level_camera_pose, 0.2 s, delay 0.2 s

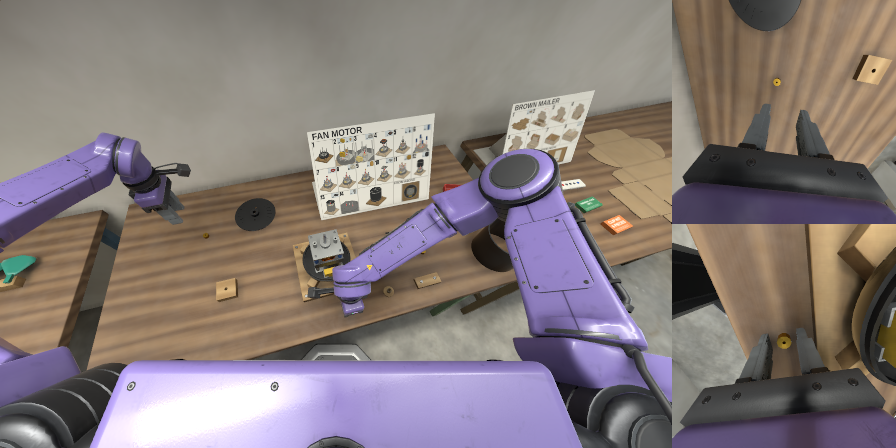R 33 699 172, 0 100 0, -25 0 97, 36. L -450 543 383, 0 100 1, 25 1 -97, 38. Base. Head 0 57. Camera 714, 0 84 54, 100 0 0
R508675293500600500475500597036 L387636346500600501525501403038 B500500500 E500500

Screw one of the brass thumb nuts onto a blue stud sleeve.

R508673293500600500474500597000 L387636346500600501526501403038 E500499
